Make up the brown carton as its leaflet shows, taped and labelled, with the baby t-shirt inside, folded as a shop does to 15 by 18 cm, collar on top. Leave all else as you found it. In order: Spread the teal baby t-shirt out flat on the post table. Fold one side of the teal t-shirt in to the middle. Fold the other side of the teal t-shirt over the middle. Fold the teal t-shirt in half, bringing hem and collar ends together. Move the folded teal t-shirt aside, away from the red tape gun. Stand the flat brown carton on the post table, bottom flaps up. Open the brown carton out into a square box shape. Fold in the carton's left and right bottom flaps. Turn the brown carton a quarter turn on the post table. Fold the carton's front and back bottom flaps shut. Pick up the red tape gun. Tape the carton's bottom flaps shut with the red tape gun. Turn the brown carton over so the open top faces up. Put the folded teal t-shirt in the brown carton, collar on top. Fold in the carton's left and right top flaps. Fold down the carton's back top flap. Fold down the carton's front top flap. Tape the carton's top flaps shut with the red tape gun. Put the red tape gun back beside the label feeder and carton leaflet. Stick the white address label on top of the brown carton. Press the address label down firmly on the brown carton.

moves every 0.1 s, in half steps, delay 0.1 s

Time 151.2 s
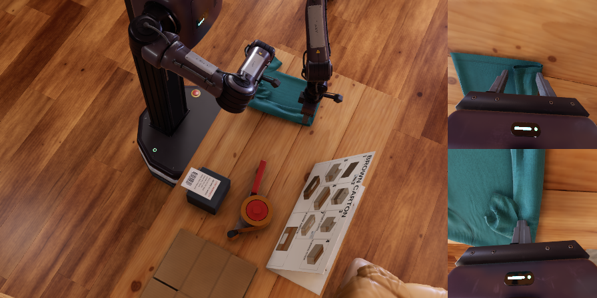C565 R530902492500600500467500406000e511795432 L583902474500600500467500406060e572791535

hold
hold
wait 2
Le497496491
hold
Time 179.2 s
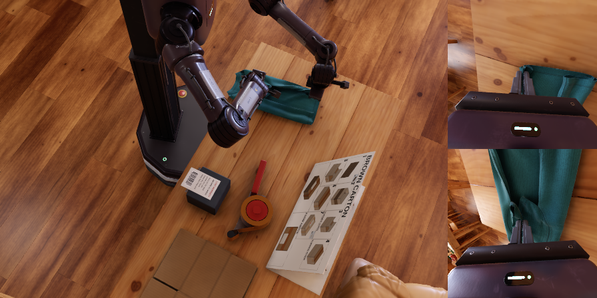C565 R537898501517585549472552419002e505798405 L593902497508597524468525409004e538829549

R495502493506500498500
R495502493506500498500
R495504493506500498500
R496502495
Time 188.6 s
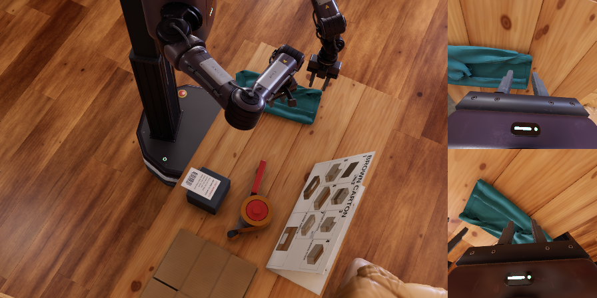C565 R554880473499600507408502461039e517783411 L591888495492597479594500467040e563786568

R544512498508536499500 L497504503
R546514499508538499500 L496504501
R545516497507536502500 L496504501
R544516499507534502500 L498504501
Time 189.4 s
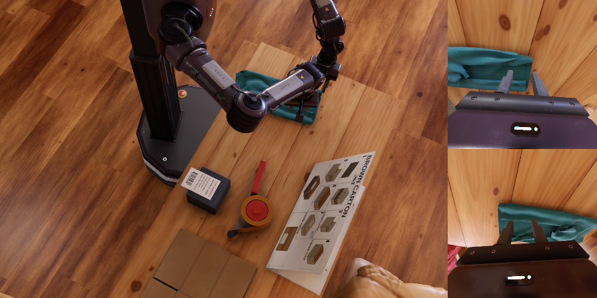C565 R574888471504598519401501514039e519789414 L591891494492597479594500467040e562787567

R530516500504522501500 L499504503
R526516502504520501500 L498504501
R517516500502514499500 L497504503
R511514502502510499500 L497506503
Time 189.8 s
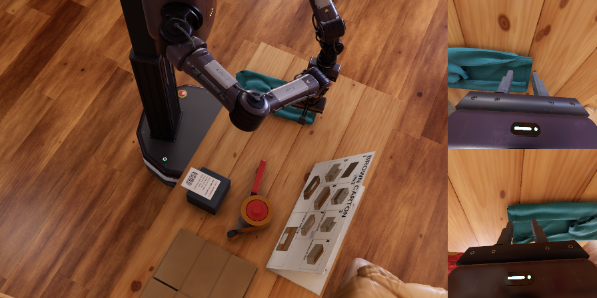C565 R580892471506598521405500530039e521793417 L591892494492597479594500467040e562788567

R505512502 L497506503
R499512503 L499506503
R498514501 L499510503
R498516501 L496512501
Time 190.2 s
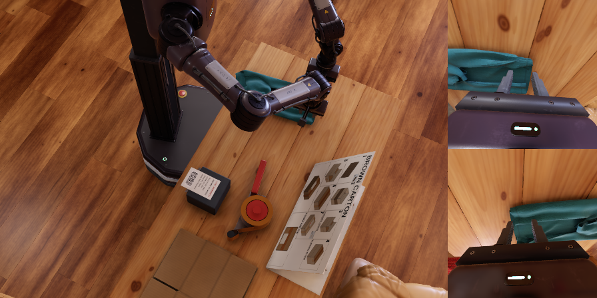C565 R582895471507597522406499533039e521795418 L591894495492597479594500467040e562790566

R499516503 L496512501
R497514503 L499514503
R497514503 L499516503
R498514501 L497514503
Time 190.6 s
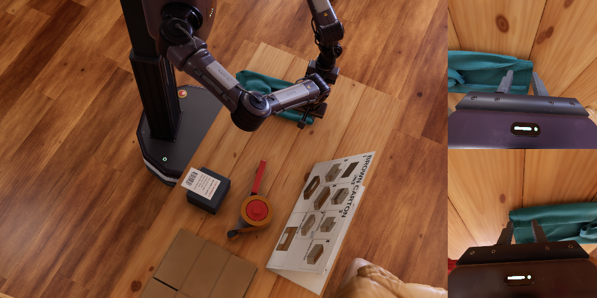C565 R581899471507597522406499533039e522796418 L591897494492597479594500467040e562792565

R498514501 L499512503
R498512501 L499512503
R499510503 L496512501500500500497
R499508503500500500497 L497510503500500500496
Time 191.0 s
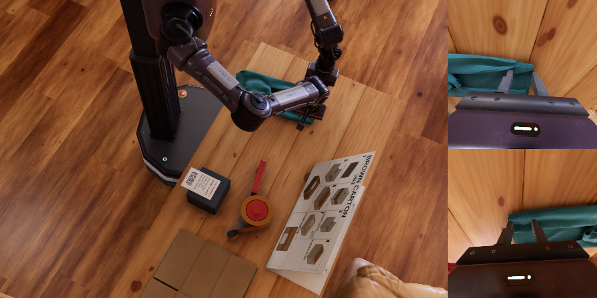C565 R582902471507597522406499533039e522798419 L591901494492597479594500467040e561794564

R499504503500500500509 L499506503500500500508
R498502501 L499504503
hold
hold
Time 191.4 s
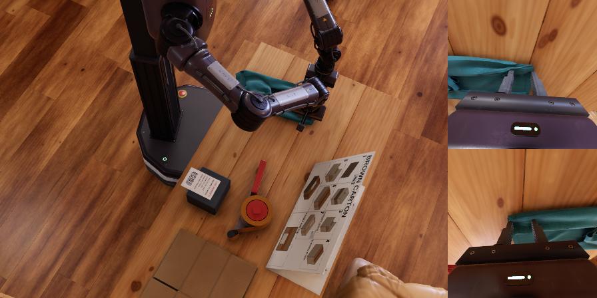C565 R582903471507597522406499533036e522799420 L591902494492597479594501467037e561795564

hold
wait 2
R499500503
R499502503 L496500501
R497504503 L496502501
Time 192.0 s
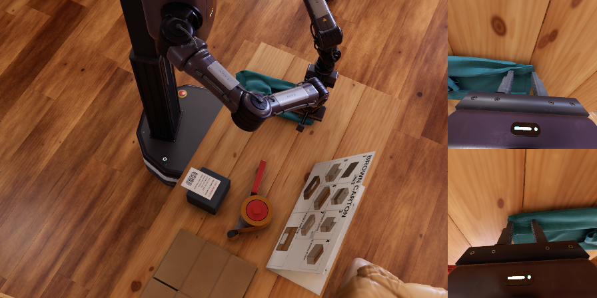C565 R582904471507597522406499533038e522799420 L591902494492597479594500467038e561795564

R498504505
L499500503
R499504503 L499502503
hold
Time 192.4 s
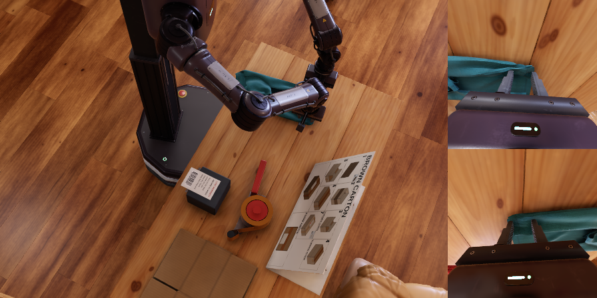C565 R582904471507597522406500533038e523799420 L591903494492597479594500467038e561795563

hold
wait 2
L498500501
L498502501
R497504503
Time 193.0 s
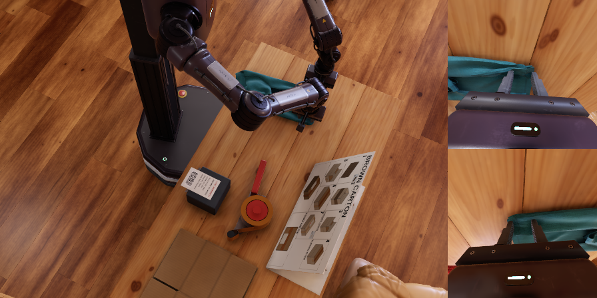C565 R582904471507597522406500533038e523799420 L591903494492597479594500467038e560796563

hold
L499502503
hold
L496502501
R497506503
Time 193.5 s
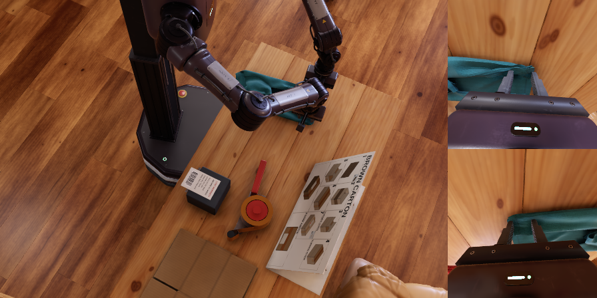C565 R582904471507597521406500533038e523799420 L591904494492597479594500467038e560796563

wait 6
R497506503500500500495 L499502503500500500495
hold
R497504503 L498504501
hold
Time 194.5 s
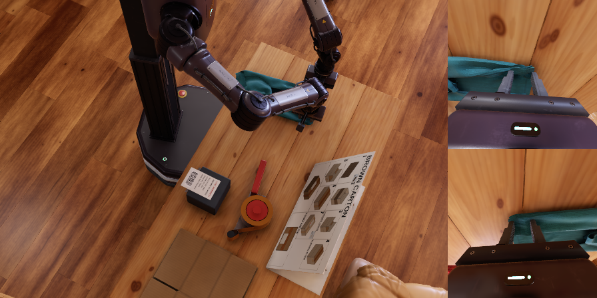C565 R582904471508597521406500533033e523799420 L591904494492597479594501467033e560796562

R497506503
hold
R497506503500500500495 L498504501499500498495
hold
hold
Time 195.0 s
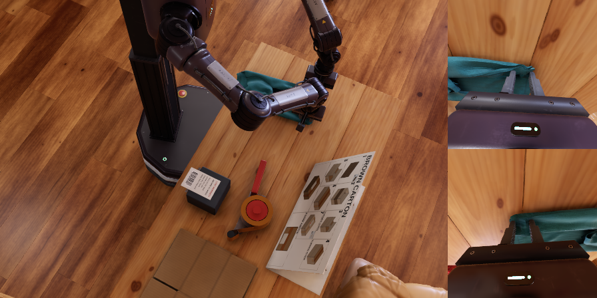C565 R582904471508597521406500533028e523799420 L591904494492597479594501467028e560796562

hold
R497506503501500502495 L499502503499500498495
hold
L501504502
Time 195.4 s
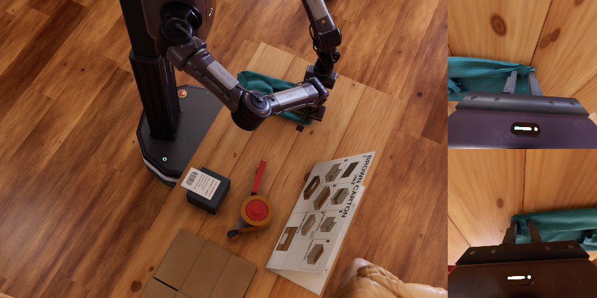C565 R582904471507597521406500533024e523799420 L591904494493598479594500466023e560796563

hold
R496504501500500500495 L499504503500500500495
hold
R496506501
hold
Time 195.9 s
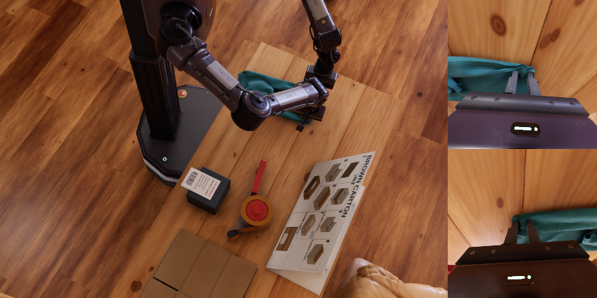C565 R582904471508597521406500533019e523799420 L591904494492597479594500466019e560796562

R496506501500500500495 L501504502499500498495
hold
hold
hold
R496506501501500502495 L499504503500498500495
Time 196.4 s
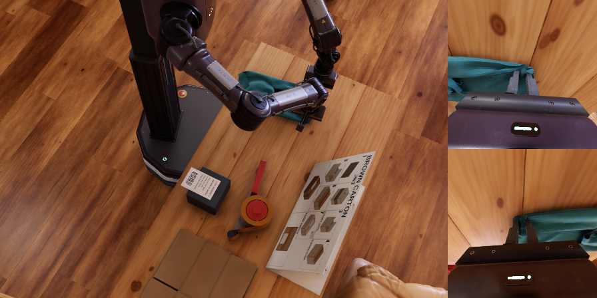C565 R582904471508597521406501533015e522799420 L591904494493597479594500466014e560796562

hold
hold
hold
R496506501498500501497 L499504503500500500497
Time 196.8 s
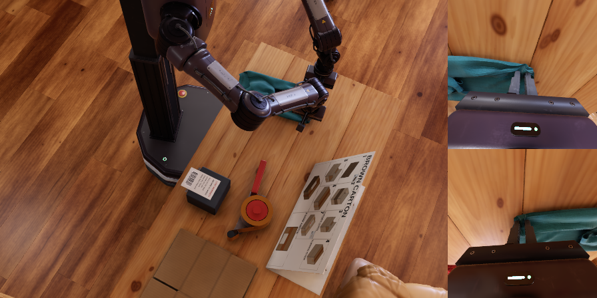C565 R582904471508597522406500533010e523799420 L591904494492598479594500467009e560796563

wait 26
R496504501
hold
R496506501
hold
hold
hold
hold
hold
hold
hold
R496508501
R496506501
hold
hold
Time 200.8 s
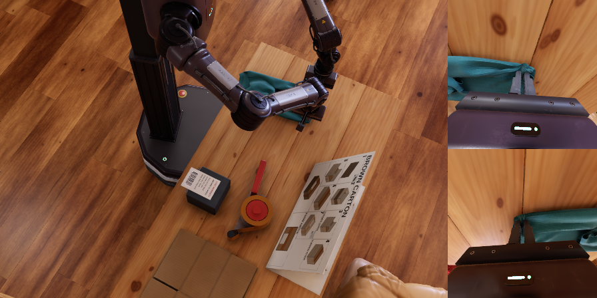C565 R582904471508597521406500533007e523799420 L591904494492597479594501467005e560796562

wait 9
R496508501
hold
R496506501
hold
hold
hold
hold
hold
hold
hold
R496502501 L499502503
R496500501 L499500503
R494494502 L497494503
R492486503 L495486504
R492480503 L495480504497502499500
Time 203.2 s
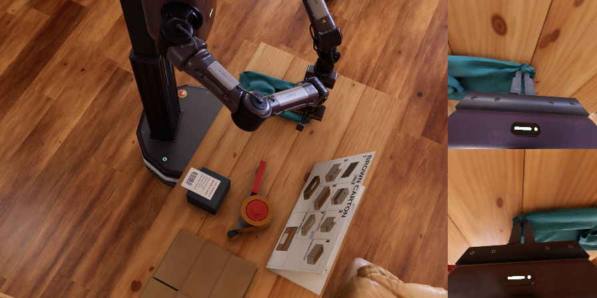C565 R581903471507597521406500533006e522799419 L591903494492598479594501467005e561795564

R492478501 L495478504
R492476503500500500495 L493476505
R492474503 L493476505
R491474503 L494476506
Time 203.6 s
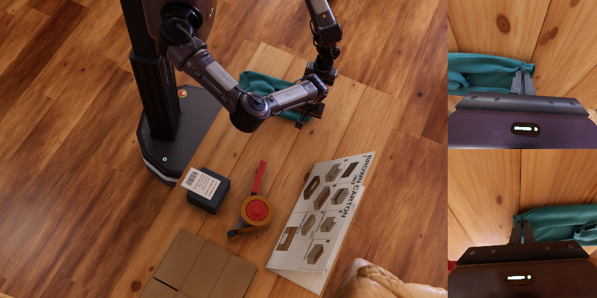C565 R580898472507597521406500533006e521796417 L590898495493597478594500466005e562792567

R491476503 L493476505
R491478503 L491478505
R489478504 L487478506499500498500
R487476505499500498500 L486476509
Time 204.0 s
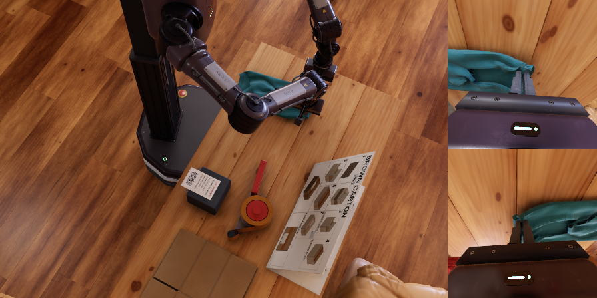C565 R578893472507597521406500533004e519794415 L588893495493597478594499466005e563789570

R485474505 L484474510499500496500
R482474508499500496500 L480474509
R482474508499500496500 L480474509499500496500
R480474509499500496500 L477476508499500496500
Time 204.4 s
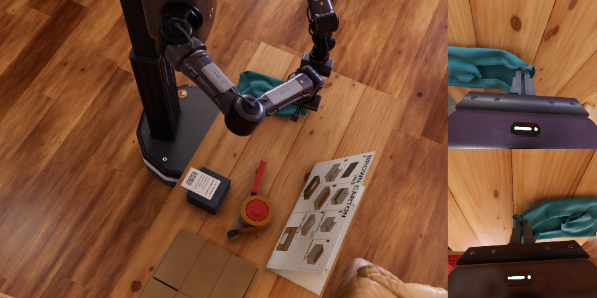C565 R575888473510597521406503533004e517792412 L585887497496597477594496467004e563786575

R480474509499500496500 L474476509499500496500
R477478508498500494500 L474476511499500496500e502484518
R476480510e494490494 L474478511499500496500e501482516
R476482510499500496500e494490494 L472482512499500496500
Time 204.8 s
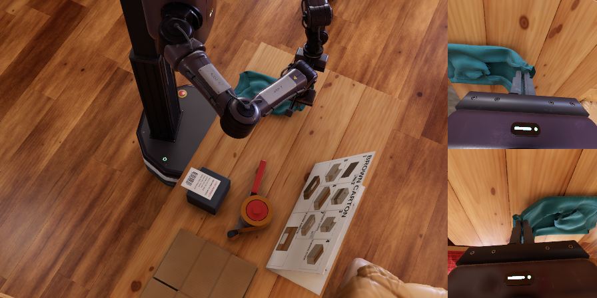C565 R570883475513597520406506533004e514790410 L579883499499597477594493467004e564782580

R476484510498500494500e494492496 L474484511498500494500
R474488509 L472488512
R474488509499500496500 L470490512499500496500
R470488512499500496500 L470490512499500496500
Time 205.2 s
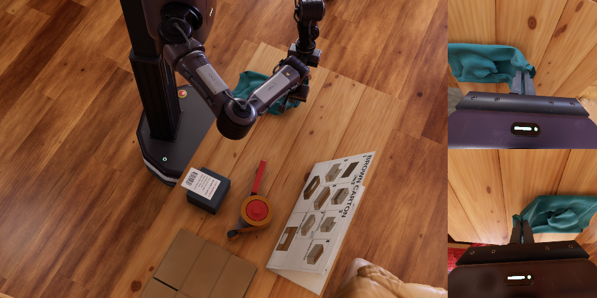C565 R565880476516597519406509533004e511789408 L573880501502597475594490467004e563780585

R467488514499502496500 L469490513499500496500
R467490514497500497500 L465490514499500496500
R465492514496500495500 L465492514499500496500
R465492514498500494500 L465492514498500494500
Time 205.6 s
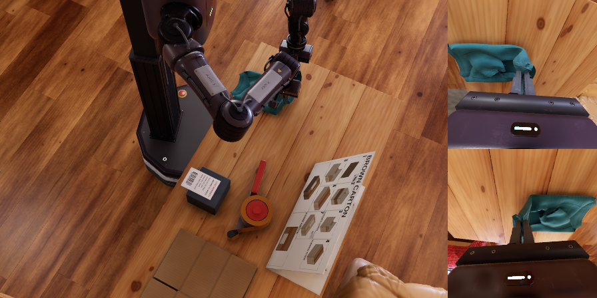C565 R558878479519597517406513533004e509789406 L566878503505597474593487467004e563780589

R465494514499500496500 L465494514
R465496514499500496500 L465496514499502496500
R465498514498500494500 L467498514498500494500e498498511
R464500513498500494500 L467500514498500494500e498496507
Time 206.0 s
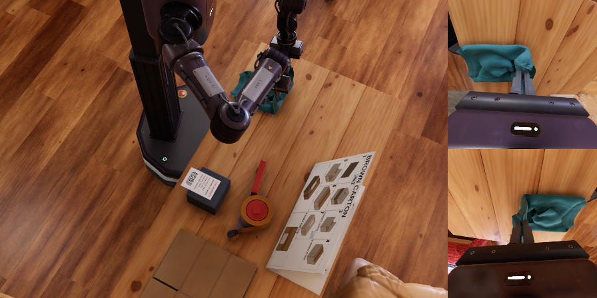C565 R550877482523596516407517532004e507789405 L559877506509596473593482467004e563779592

R467502514498500494500 L465504514498500494500e498502507
R467506514497500492500 L465508514498500494500e498508507
R467508514497500492500 L466508512497500492500e501508504
R464514513497502492500 L467512514497500492500e501514504
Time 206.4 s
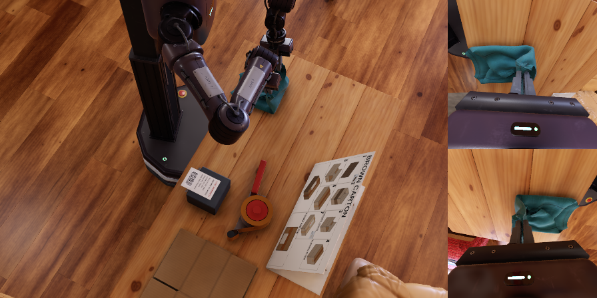C565 R543878485527595515408522532004e507791405 L552879509513595472592478467004e562780593

R465516514497500492500 L467516514497500492500e498516501
R466518512497500492500 L469518513497500492500e503518501
R472512512497500492500 L470514512497500492500e503514501
R472516512497500492500 L470518512497500492500e501516497
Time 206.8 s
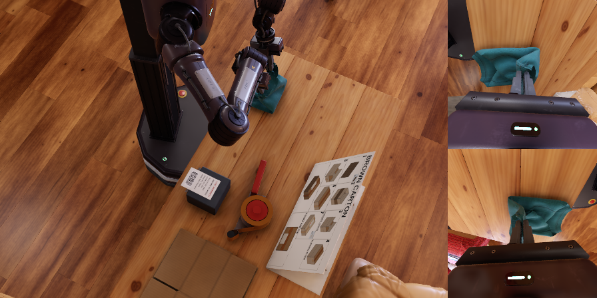C565 R536882487533594513409527532004e507795406 L545882511518593470590472468004e562784593

R474516511497500492500 L474518509497500492500
R477518508497500492500 L476516510498500494500
R480516509497500492500 L478516510498500494500
R480518509498500494500e505510507 L476520510497500492500
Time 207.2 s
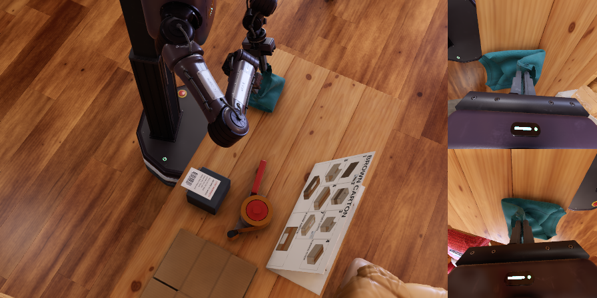C565 R532886489538592511411533531004e507800407 L540886513523592468589467469004e562788592

R480520509498500494500 L477520508497500492500
R482520508497500492500 L477522508498500494500
R482520508497500492500 L479522507498500494500
R484520508497500492500 L480520509495500493500
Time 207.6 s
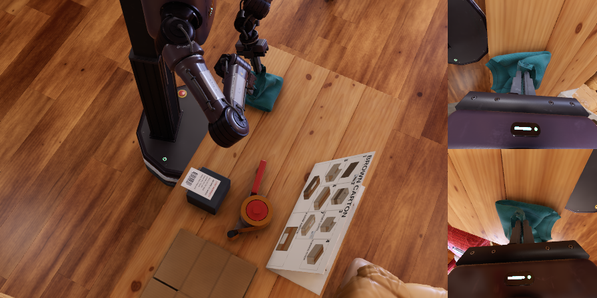C565 R528891490542590509412537531004e507802408 L535891515527590467587462469004e562793591

R484518508498500494500 L482518508
R487516506498500494500 L486516507499500496500
R489514504 L489514506498500494500
R492510503499500496500 L491510505
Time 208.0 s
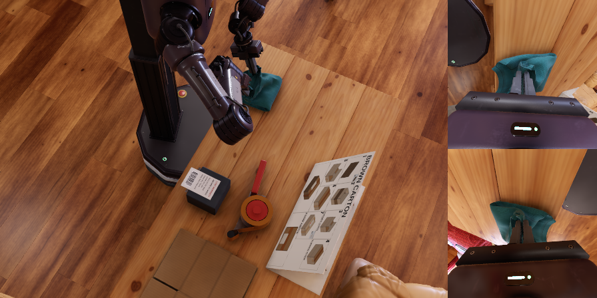C565 R525895492545589508414541530004e512801411 L533895516531588465586458470004e562796590

R496504501 L492504503
R496502501 L494502502
hold
hold
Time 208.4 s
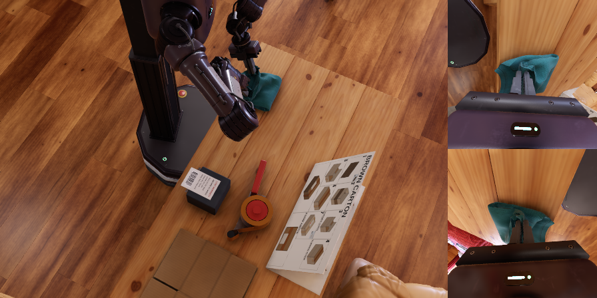C565 R524896492546588508414542530004e514801412 L532896517531588465586458470004e561796590

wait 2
L500498500
hold
L500500500
hold
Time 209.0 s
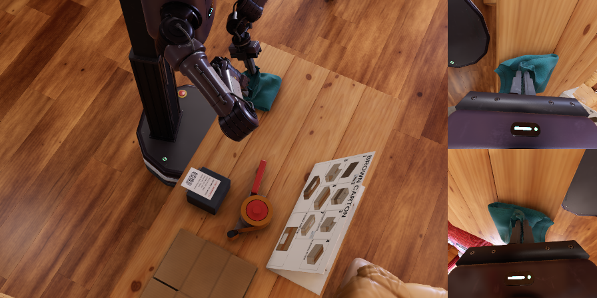C565 R524896492546588508414542530004e514801412 L532896516531588465586458470004e561796590

hold
hold
R496500501499500498500 L498500501499500498500
R496502501499500496500 L496502501499500496500
R495506504498500494500 L494506502498500494500
